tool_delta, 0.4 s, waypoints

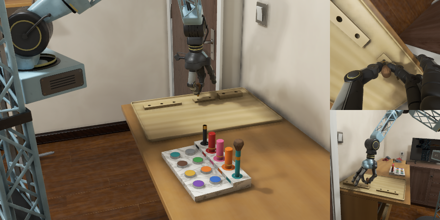R 120 625 1621, 4 100 8, 52 -9 85, 7, tips 0 -16 175, 30 95 176, 0 14 177, -30 101 174. Camera 690, -2 41 91, 100 4 0

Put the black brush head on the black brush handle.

R500500498500500500493t500531482i500500500m500452467r500497501
